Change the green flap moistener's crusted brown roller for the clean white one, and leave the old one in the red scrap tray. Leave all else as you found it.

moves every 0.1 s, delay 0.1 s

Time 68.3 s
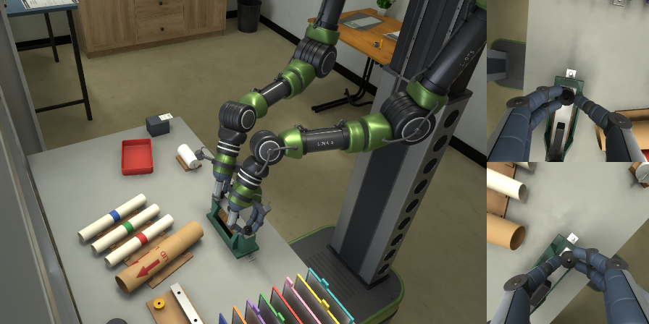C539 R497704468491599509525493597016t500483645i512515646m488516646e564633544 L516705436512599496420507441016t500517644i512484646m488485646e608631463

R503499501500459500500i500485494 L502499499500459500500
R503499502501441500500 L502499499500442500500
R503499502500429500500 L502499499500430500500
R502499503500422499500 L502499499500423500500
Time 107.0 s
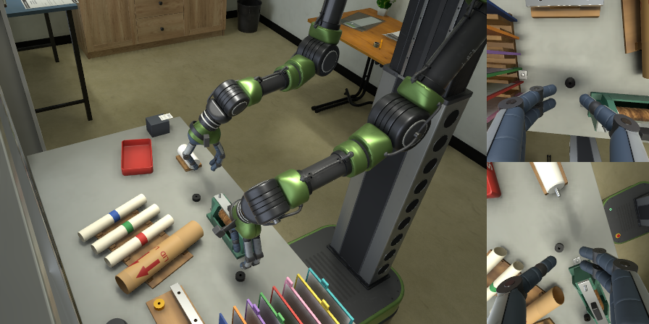C539 R485697491500600501598500521034t500474645i512525646m488525647e567635550 L513703414499600492461507592035t500526646i512475647m488475646e594622444

L500481505500568498500
L500484508500568498500
L500485511500568498500
L501487514500568499500
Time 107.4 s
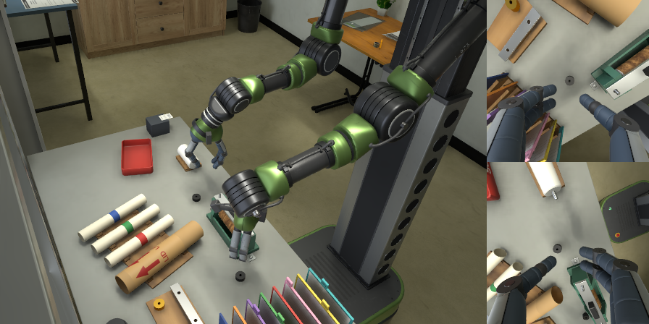C539 R486697492500600500598500521034t500474645i512525646m488525647e569635552 L513698415495600494535507593035t500526646i512475647m488475646e583613440

L500489518500568499500
L500492520500568499500
R501499501 L499495523499568499500
L499497524499568499500
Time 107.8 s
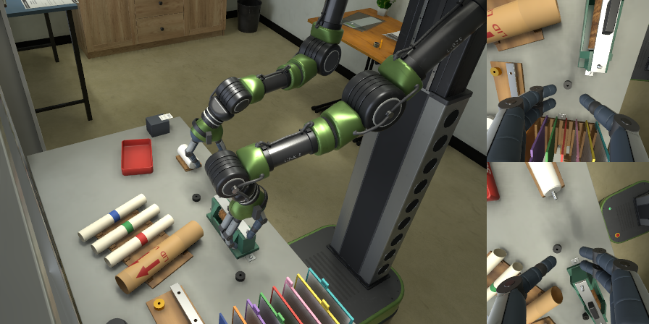C539 R486697492500600500598500521034t500474645i512525646m488525647e569635552 L512695421492600499590507543035t500526646i512475647m488475646e577609443

L499498526499567499500
L499499526499567499500
L499499526499568499500
L499499525499568500500
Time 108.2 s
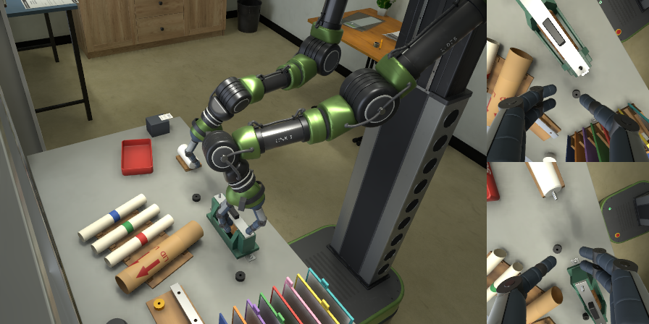C539 R486697492500600500598500521034t500474645i512525646m488525647e569635552 L510694429494600503595507469035t500526646i512475647m488475646e577612452

L499499525499568500500
L500500525499568500500
L499500525499568500500
L499500525500568500500
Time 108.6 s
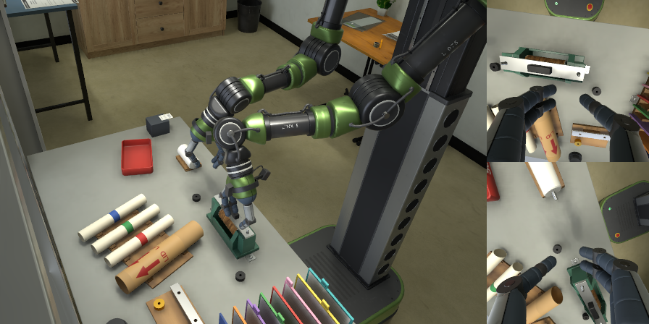C539 R486697492500600500598500521034t500474645i512525646m488525647e569635552 L509695437497600506547507412035t500526646i512475647m488475646e585620460

L499499525500568500500
L499499525500568500500
L499500524500568501500
L499501523500566501500
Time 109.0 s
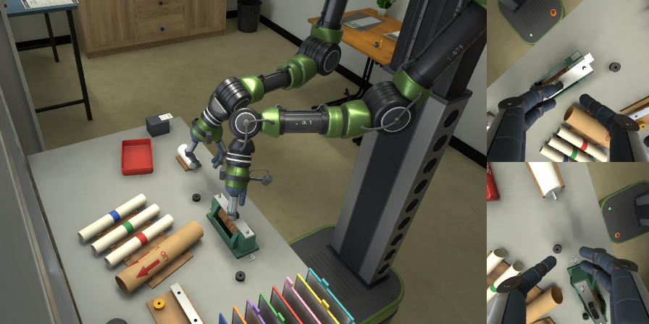C539 R486697492500600500598500521034t500474645i512525646m488525647e569635552 L508695445503600507472507404035t500526646i512475647m488475646e596626465

L499504519500560501500
L499507516500550501500
L499514511500533501500
L500521507
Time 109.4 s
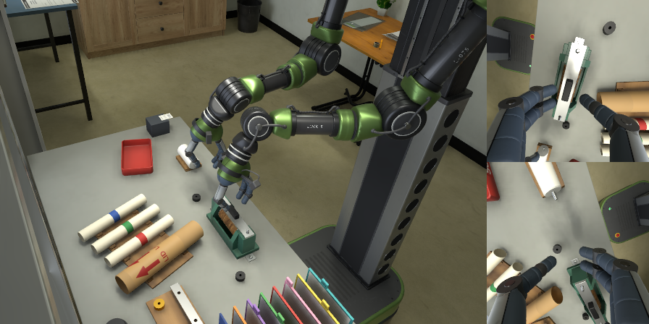C539 R486697492500600500598500521034t500474645i512525646m488525647e569635552 L507696451506600504420507441035t500526646i512475647m488475646e603630466

L501524504
L501523502
L501515501
hold
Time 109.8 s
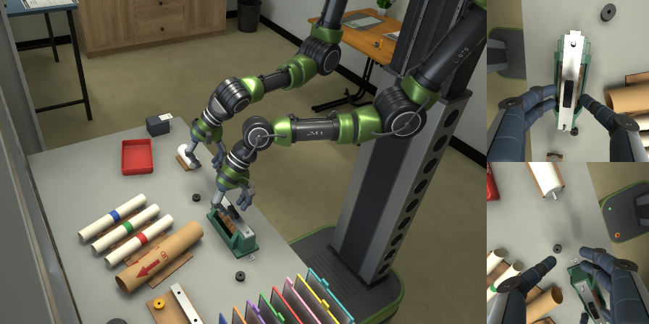C539 R486697492500600500598500521034t500474645i512525646m488525647e569635552 L507704453506600503415507448035t500526646i512475647m488475646e603630466

hold
hold
L502500500
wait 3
L501500499
hold
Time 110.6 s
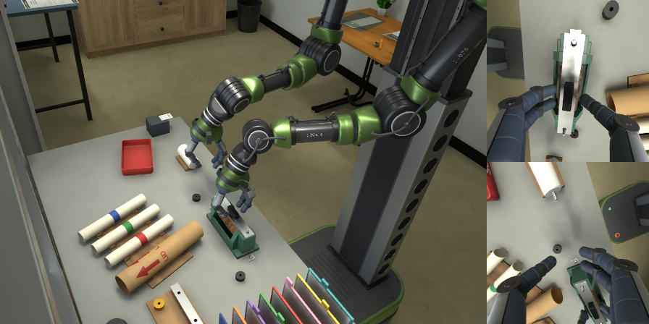C539 R486697492500600500598500521034t500474645i512525646m488525647e569635552 L507705453506600503415507448035t500526646i512475647m488475646e603629466

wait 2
Rt500495500i500504500m500504500 Lt500496500i500504500m500504500
Rt500487500i500513500m500513500 Lt500495500i500505500
Rt500486500i500513500m500513500 Lt500495500i500505500m500504500
Lt500495500i500505500m500504500
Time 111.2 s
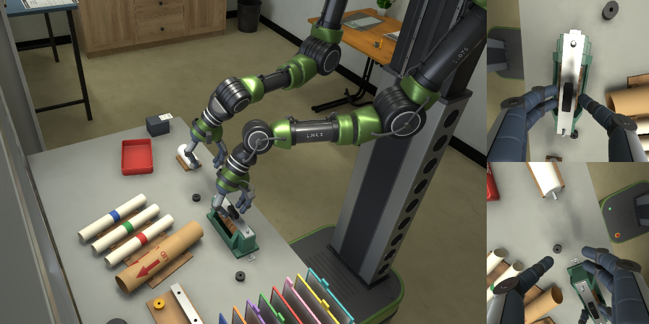C539 R486697492500600500598500521047t500467646i512532647m488532647e569635552 L507705452506600503415507448028t500523646i512478647m488478646e603629466

Ri500505500m500505500 Lt500495500i500505500m500504500
Lt500495500i500505500m500504500
Lt500495500i500505500m500504500
Lt500495500i500505500m500504500
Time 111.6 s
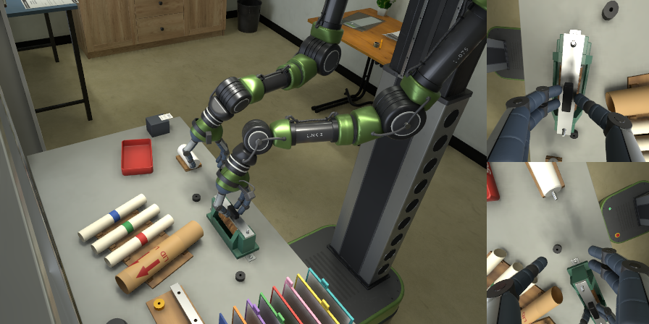C539 R486697492500600500598500521062t500460645i512539647m488539647e569635552 L507705452506600503415507448018t500517645i512484647m488482646e603629466

Lt500495500i500505500m500504500
Lt500495500i500503500m500504500
Lt500500499i500500499m500505500
Lt500494498i500505498m500503499
Lt500485493i500513495m500510496
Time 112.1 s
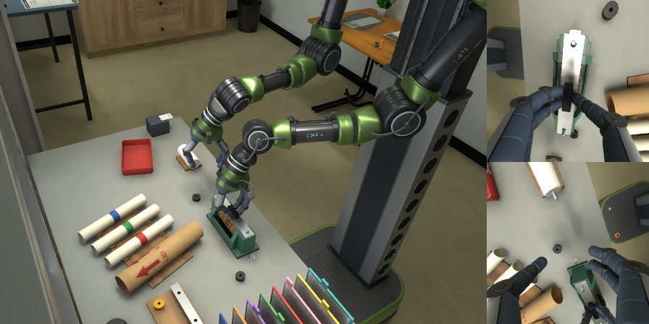C539 R486697492500600500598500521062t500460645i512539647m488539647e569635552 L507705452506600503415507448012t500514646i512486647m488486647e603629466

Lt500476487i500520491m500516492
L501498500t500474485i500522490m500519491
L501492501t500475486
R502499499 L502483501t500477487
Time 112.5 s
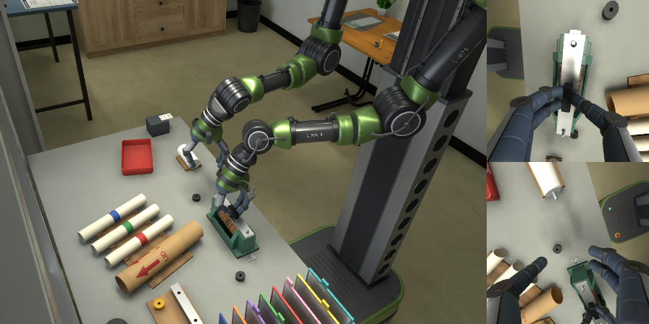C539 R486697492500600500598500521062t500460645i512539647m488539647e569635552 L507705452506600503415507448008t500511644i512487647m488486646e603629466

R504499494500498500500 L502474500
R508498486500496500500 L503468498
R513497474500494500500 L509468491500498500500
R519496462500491499500 L517471482500494500500
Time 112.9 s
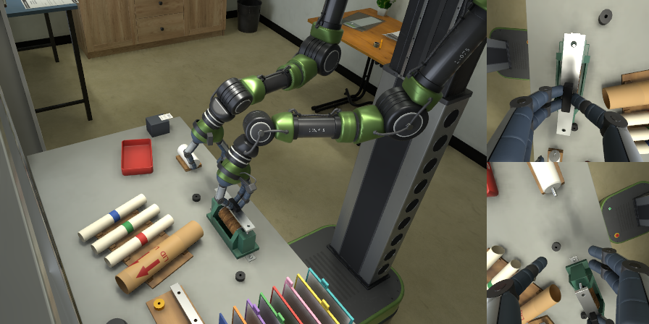C539 R487697490500600500597500523062t500460645i512539647m488539647e568635552 L507697452506600503415507448008t500511644i512487647m488487646e605630466

R525495450500488499500 L530477469500489500500
R529494440500486498500 L539480458500486500500
R533494434501484498500 L548482450500483500500
R533496432501484498500 L552482445500482500500
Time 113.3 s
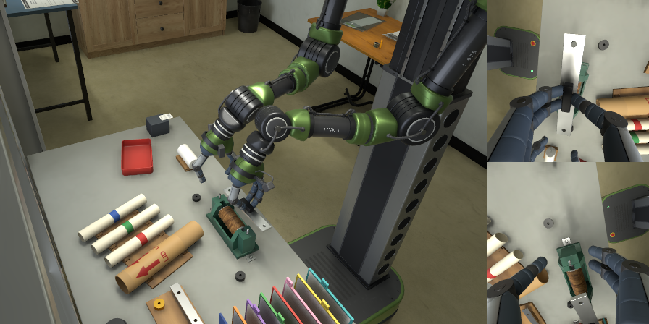C539 R495696474501600501593499536062t500460645i512539647m488539647e567634547 L517690443505600504421507439008t500511644i512487647m488487646e612632465

R530506439500485499500 L554483443500481500500
R524519451500488499500 L554483443500481499500
R516533469 L554483444499481499500
R508540485499496499500 L552483446499481499500
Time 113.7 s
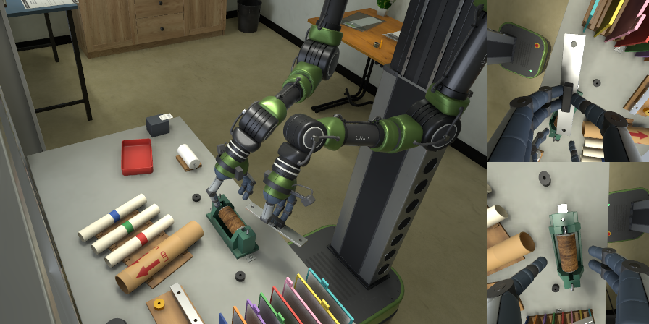C539 R505699455502600503587497550062t500460645i512539647m488539647e564631537 L535684425504600506436507423008t500511644i512487647m488487646e624635464

R503539496 L547484451499483499500t500477488m500520490
R501532501 L540486458499485500500
R501525501 L531490469500489500500
R501519501 L522492478500492500500
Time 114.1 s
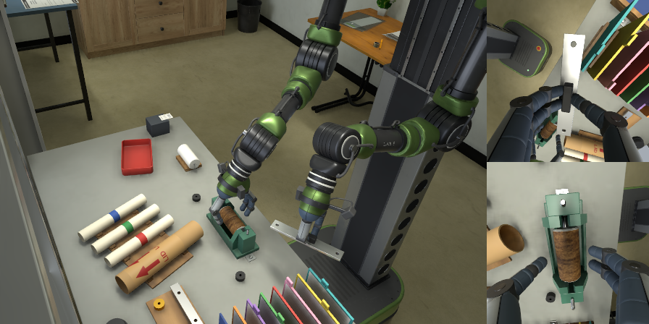C539 R507711452503600502585496552062t500460645i512539647m488539647e562630532 L550680410503600506452507413008t500511644i512487647m488487646e631636464

R501513501 L513495487
L506497494499498499500
L502499499
hold
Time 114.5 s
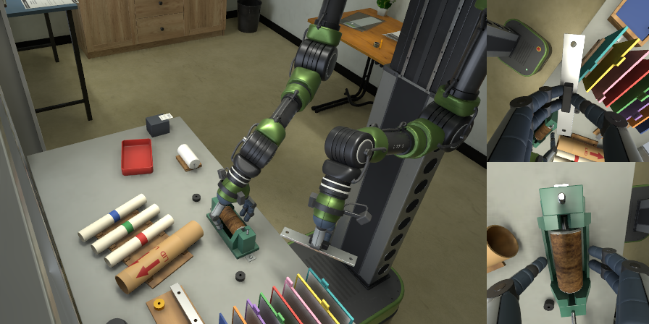C539 R507715452503600502585496552062t500460645i512539647m488539647e562629531 L555678405503600506456507410008t500511644i512487647m488487646e632636465

hold
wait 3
L500499502
hold
hold
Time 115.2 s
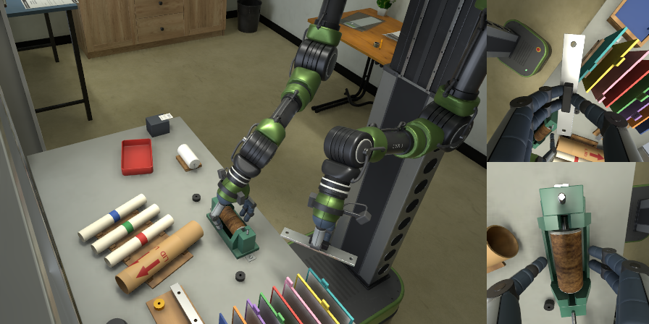C539 R507715452503600502585497552062t500460645i512539647m488539647e562629531 L555678405503600506456507410008t500511644i512487647m488487646e632636465

hold
hold
Rt500505500i500495500m500495500
hold
Rt500505500i500495500m500495500
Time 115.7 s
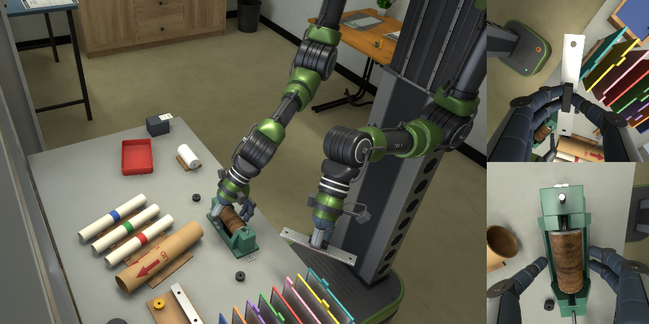C539 R507715452503600502585497552058t500462645i512537647m488537647e562629531 L554678405503600506456506410008t500511644i512487647m488487646e632636465

Rt500505500i500495500m500495500
Rt500505500i500495500m500495500 Lt500478489
Rt500505500i500495500m500495500
Rt500505500i500495500m500495500
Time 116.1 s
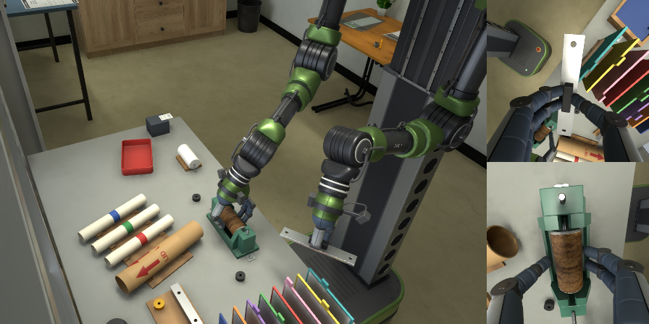C539 R507715452503600502585497552047t500468646i512531647m488531647e562629531 L554678405503600506456506410008t500512644i512487647m488487646e632636465

Rt500505500i500495500m500495500
Rt500505500i500495500m500495500
Rt500505500i500499500m500499500
Rt500507498i500494499m500494499
Rt500515495i500488497m500488497
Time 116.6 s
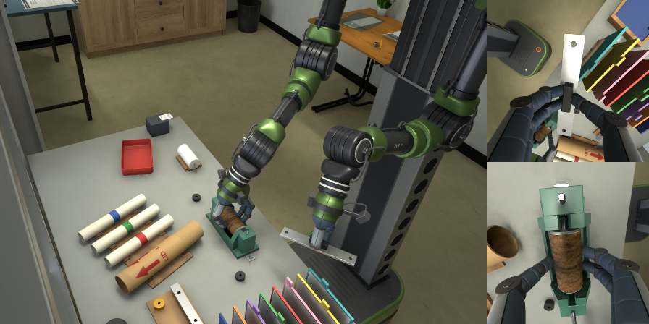C539 R507715452503600502585497552039t500472646i512528647m488528647e562629531 L554678405503600506456506410008t500512645i512487646m488487646e632636465

Rt500522492i500482495m500482495
Rt500520492
R501495501t500521492i500481494m500481494
R501488501
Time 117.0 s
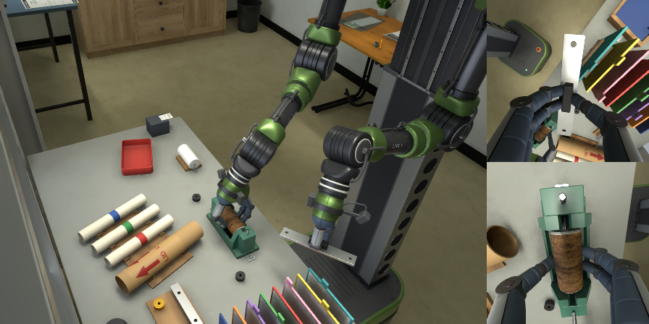C539 R507715452503600502585497552036t500474645i512527647m488527647e562629531 L554678405503600506456507410008t500512645i512487646m488487646e632636465

R500478501t500520493
R500468501
R501459501500502500500
R501451501500504500500
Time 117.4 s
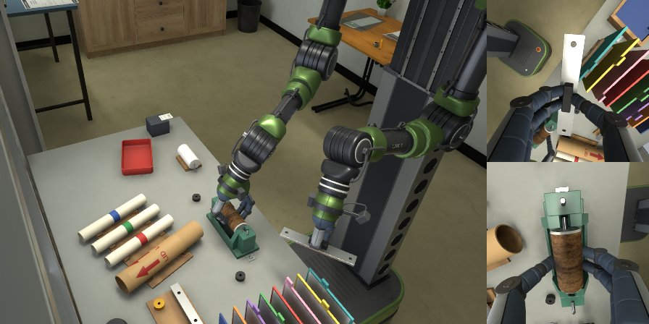C539 R507710453503600502585497552035t500474645i512527647m488527647e563630533 L554678405503600506456507410008t500512645i512487646m488487646e632636465

R497445504500507500500
R490440511500510500500
R478447522500512500500
R464463535500513500500
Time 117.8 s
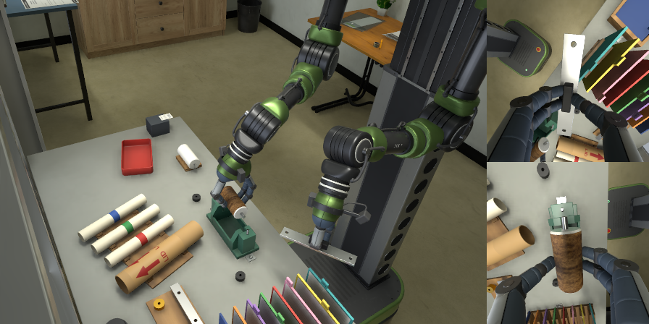C539 R506694453503600501589497546035t500474645i512527647m488527647e564631535 L554678405503600506456507410008t500512645i512487646m488487646e632636465

R453481546501512500500
R447492551501511500500
R449496550500510500500
R454498544500509500500
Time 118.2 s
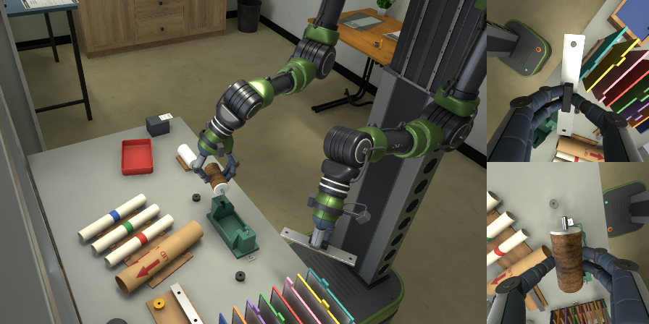C539 R492685465503600501594496534035t500474645i512527647m488527647e561631538 L554678405503600506456507410008t500512645i512487646m488487646e632636465

R464498536500508500500
R473498527500506501500
R483498519 Lt500478489m500521489
R491499511
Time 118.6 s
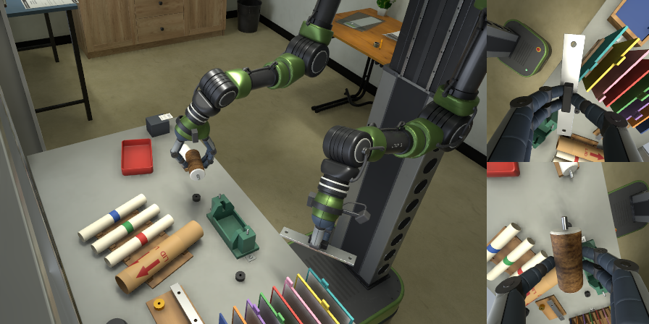C539 R478684477504600501597496525035t500474645i512527647m488527647e556631540 L554678406503600506456506410008t500512645i512487646m488487646e632636465

hold
hold
hold
R501498500
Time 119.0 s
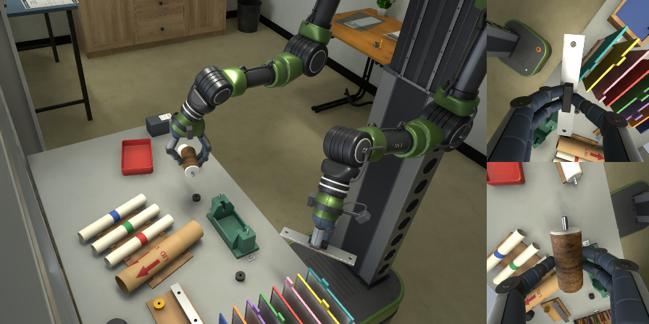C539 R475685479503600501597497523035t500474645i512527647m488527647e556630541 L554678406503600506456506410008t500512645i512487646m488487646e632636465

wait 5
B501497500
B503489500
R501498501 B506477499
R499499503 B509465499
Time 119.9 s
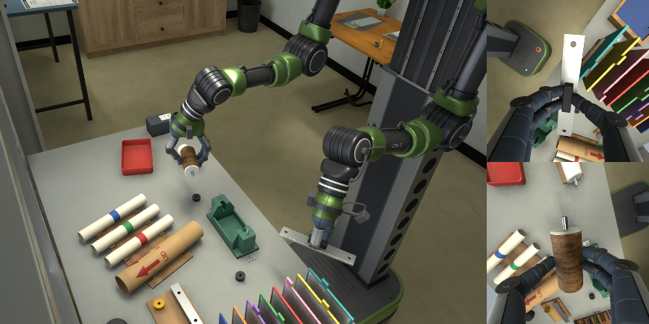C539 R475684480503600501597497523035t500474645i512527647m488527647e554630542 L554678406503600506456507410008t500512645i512487646m488487646e631636466

B513455499
B515447499
B516441498
B517437498
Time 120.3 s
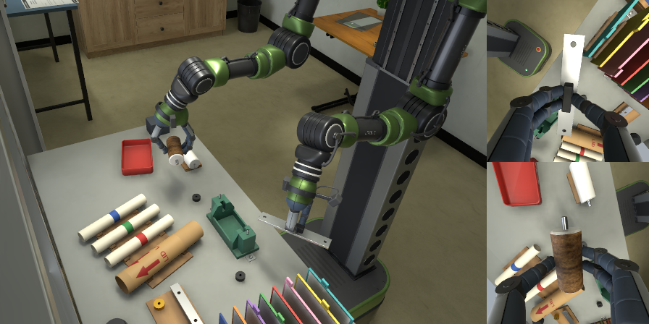C539 R461684493503600501597497523035t500474645i512527647m488527647e541630554 L539678419503600506456506410008t500512645i512487646m488487646e617636478

B517436498
B517438499
B516443499
B514449499
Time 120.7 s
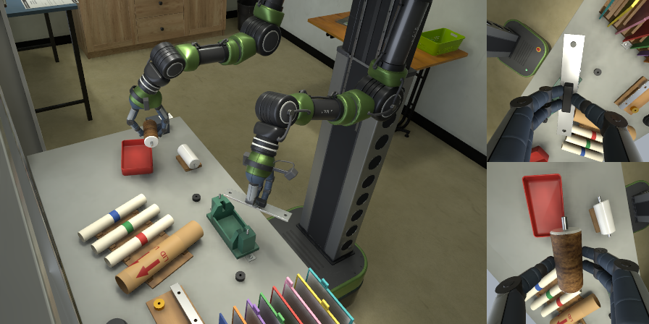C539 R440685513503600501597497523035t500474645i512527647m488527647e521630574 L519678439503600506456506411008t500512645i512487646m488487646e597636497

B511458498
B509468499
Rt500519494 L504499498 B506480499
B502491500
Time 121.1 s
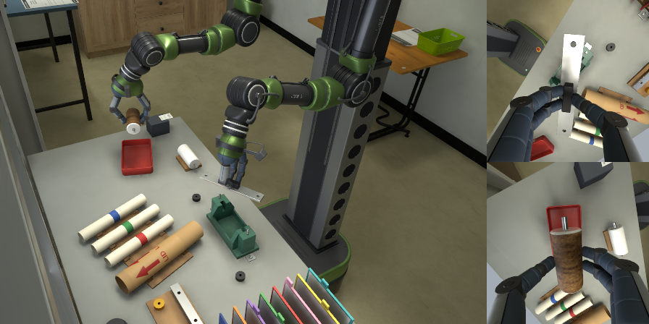C539 R425685528503600500597497522035t500474645i512527647m488527647e507631587 L504678453504600505455506411008t500512645i512487646m488487646e583636510

hold
hold
hold
hold
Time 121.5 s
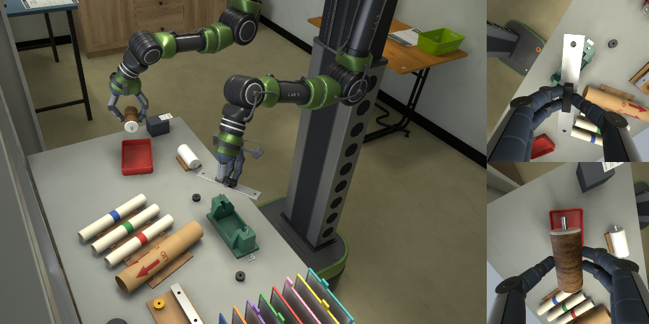C539 R425684528503600501597497522036t500474645i512527647m488527647e506631589 L503678453503600506455506411008t500512645i512487646m488487646e582636512

L499499502500500500500
hold
hold
L502499501
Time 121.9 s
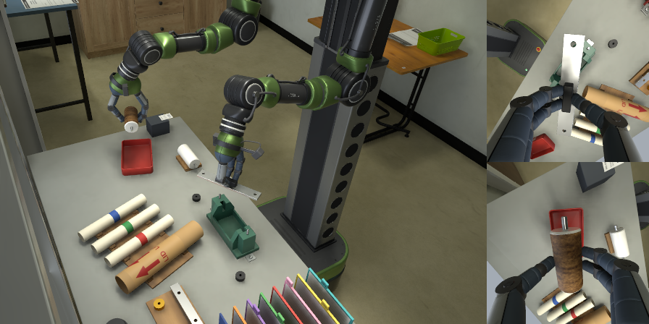C539 R424685528503600501597497522036t500474645i512527647m488527647e506630589 L503678454503600506455507411008t500512645i512487646m488487646e581636512

hold
hold
hold
hold
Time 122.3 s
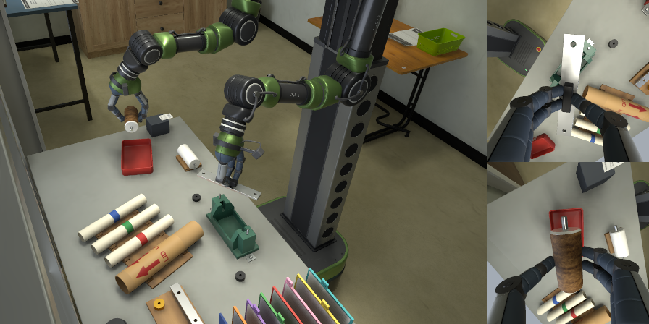C539 R425684528503600501597497522036t500474645i512527647m488527647e506630589 L503678454503600506455507411008t500512645i512487646m488487646e581636512

R500505501 Lt500479490i500522489
R501513501
R501525501
R501535501
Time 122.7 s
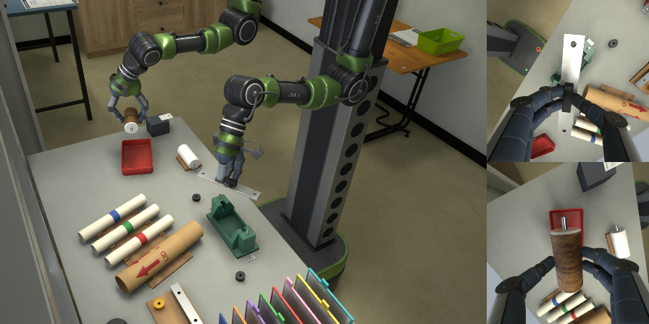C539 R425686528503600501597497522036t500474645i512527647m488527647e506630589 L503678454503600506455507411008t500512645i512487646m488487646e581636512

R501541501
R501543501
R500537500
R500528501
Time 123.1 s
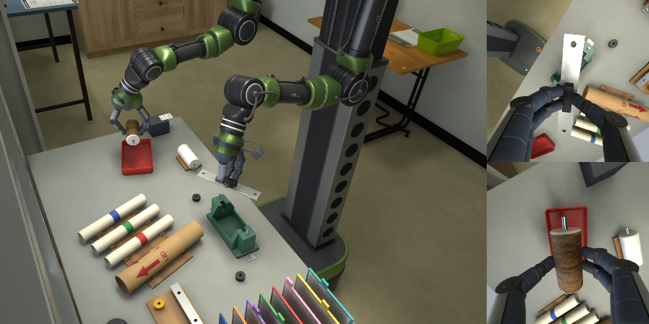C539 R425699528503600501597497522036t500474645i512527647m488527647e505630588 L503678454503600506455507411008t500512645i512488646m488488645e581636512

R501515500
hold
hold
R501499501
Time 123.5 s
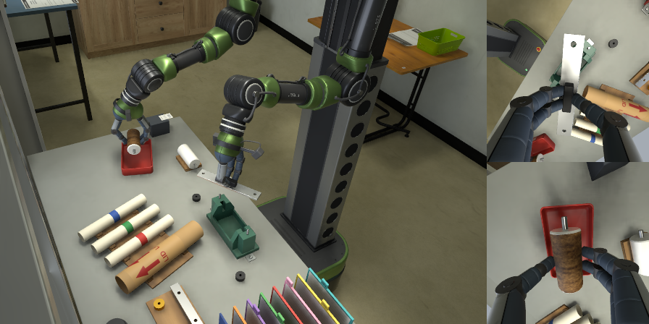C539 R424706528503600501597497522036t500474645i512527647m488527647e504629587 L503678454503600506455507411008t500512645i512488646m488488645e581636512

hold
hold
R502504503499501499500
R504510504499502499500
R505519504499502499500
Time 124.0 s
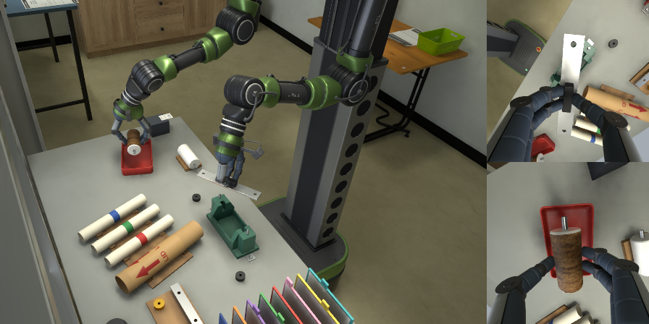C539 R424707528503600500597497522036t500474645i512527647m488527647e504629587 L503678454503600506455507411008t500512645i512488646m488488645e581636512

R504524503
R502525501
R501523500
R500518500
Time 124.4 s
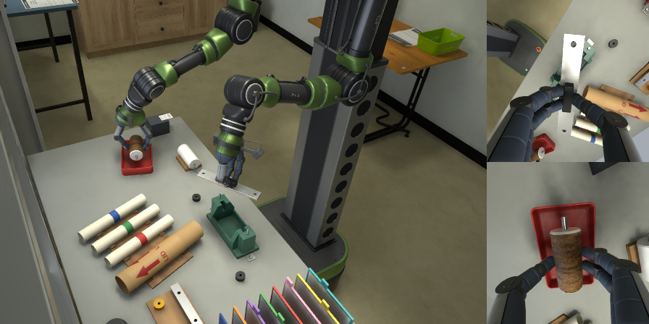C539 R426714529504600500598496520036t500474645i512527647m488527647e503629586 L503678454503600506455507411008t500512645i512488646m488488645e581636512

R501514501
R502509501
hold
hold
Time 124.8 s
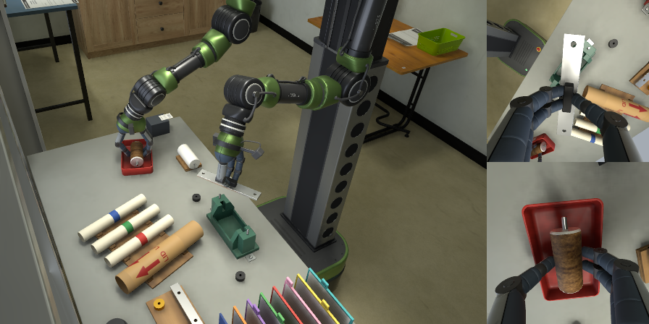C539 R426720529504600500598496520036t500474645i512527647m488527647e500628584 L503678454503600506455507411008t500512645i512488646m488488645e581636512

R501499501
hold
hold
R500500501t500510497i500490497m500490497
R501500501499501500500t500499500i500499500m500499500
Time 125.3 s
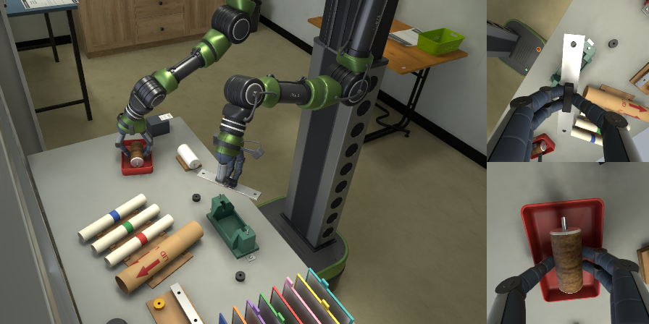C539 R426720529504600500598496520036t500474645i512527647m488527647e500628584 L503678454503600506455507411008t500512645i512488646m488488645e581636512

R501500501499502500500t500498500i500501500m500501500
R501499500t500498500i500503500m500503500
R500492500500502500500t500497500i500504500m500504500
R500484500t500497500i500504500m500504500
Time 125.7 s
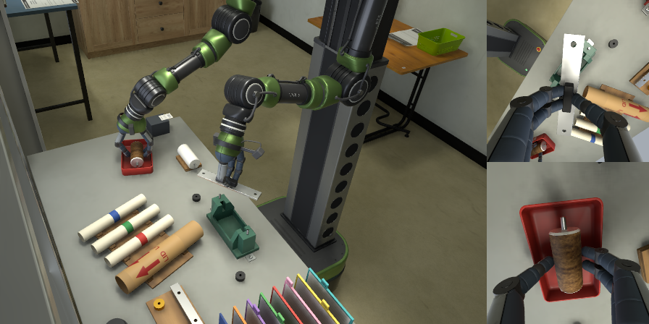C539 R426720529504600499598496519041t500471645i512529647m488529647e500628584 L503678454503600506455507411008t500512645i512488646m488488645e581636512

R500473501t500497500
R501465501 Lt500477489i500521491m500520490
R502456501500497500500
R502449501500494500500
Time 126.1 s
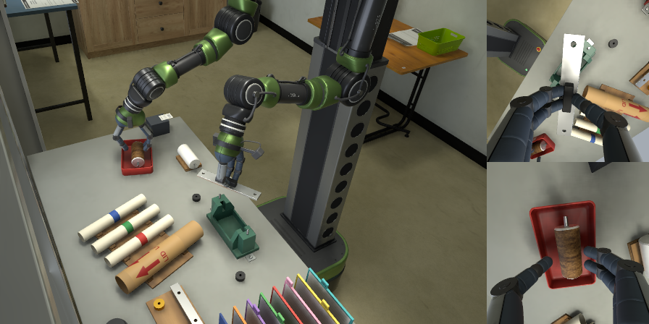C539 R425712529504600499598496518047t500468645i512532647m488532647e503629586 L503678454503600506455507411008t500512645i512488646m488488645e581636512

R505441501501491500500t500499501
R511436500501489500500
R529443498501487500500
R548456497501486500500
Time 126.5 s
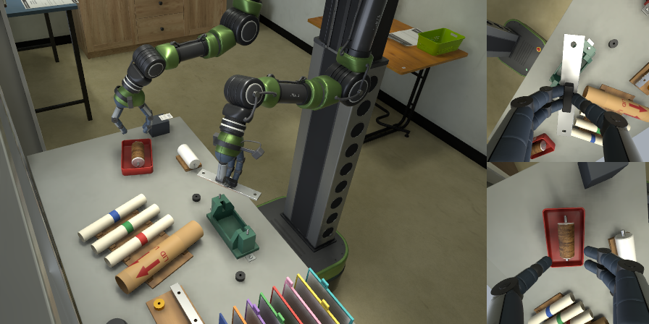C539 R427693529504600500596497527048t500467646i512532647m488532647e507631590 L503678454503600506455507411008t500513645i512488646m488488645e581636512

R566475497501487500500
R575488497501487499500
R578498496500488499500
R575505496500488499500
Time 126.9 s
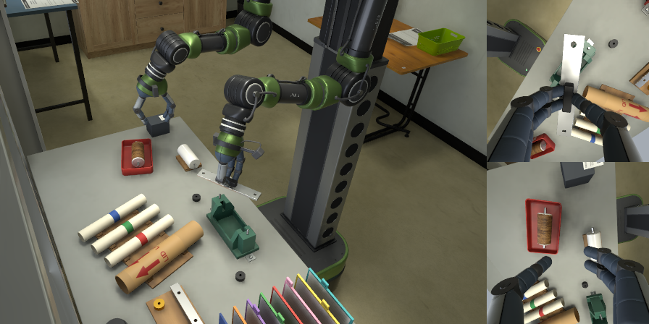C539 R447685529503600501591497541048t500467646i512532647m488532647e518635598 L503678454503600506455507411008t500513645i512488646m488488645e581636512

R563519497500491499500
R548534498500493500500
R530545500
R515548500
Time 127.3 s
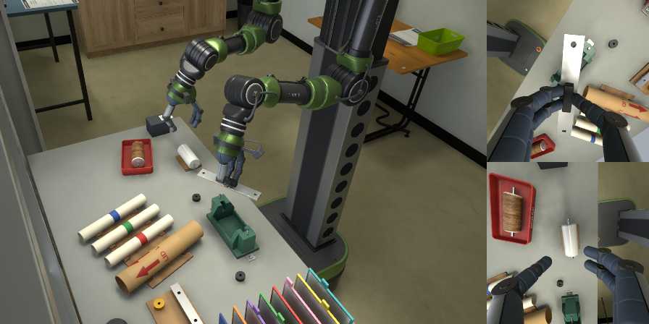C539 R468693528503600502586497551048t500467646i512532647m488532647e529636608 L503678454503600506455507411008t500513645i512488646m488488645e581636512

R506542501
R502532501
R501519501
hold
